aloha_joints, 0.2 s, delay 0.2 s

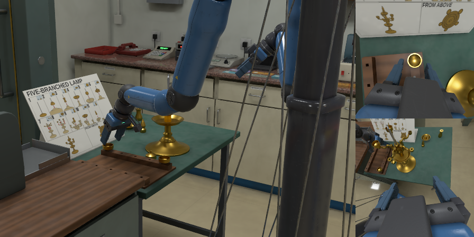R joints 45 -9 139 48 -110 -54, 384 -301 323, 58 40 -71, 56 -83 0, 94. L joints -8 16 70 -5 -57 10, 634 157 81, 50 1 -87, 1 -100 0, 58. Torso joints 729. Base. Camera -761 1186 673, 68 -68 -28, -70 -71 2
[-0.137, 0.273, 1.229, -0.093, -0.989, 0.179, 0.61, 0.785, -0.166, 2.425, 0.830, -1.926, -0.942, 1.00, 0.729, 0.000, 0.000, 0.000]

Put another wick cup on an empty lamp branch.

[-0.131, 0.346, 1.027, -0.100, -0.851, 0.190, 0.61, 0.785, -0.166, 2.425, 0.831, -1.926, -0.942, 1.00, 0.729, 0.000, 0.000, 0.000]
